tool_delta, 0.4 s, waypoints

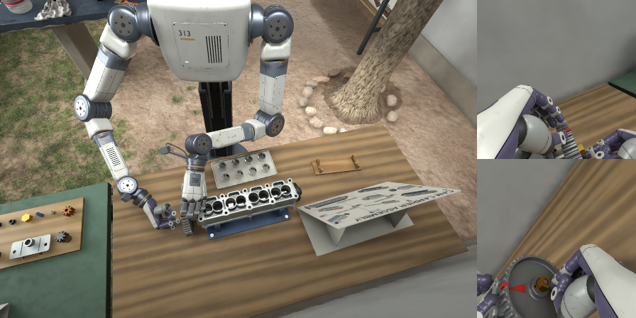R -201 871 238, 99 13 1, -5 49 -87, 0, tips 21 44 80, 17 50 125, 6 44 75, -10 40 66, -23 38 59. L -171 776 242, -28 85 -45, -20 40 89, 12, tips 15 -34 125, 21 -61 126, 4 -61 125, -12 -62 122, -28 -64 109. Base. Camera 950, 1 87 49, 100 -1 0

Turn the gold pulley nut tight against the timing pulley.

R509485497500500500500t500500500i500503501m500500500r500500500l500500500 L496501508500499500509t494510501i500500500m500500500r500500499l500500500 B500500500
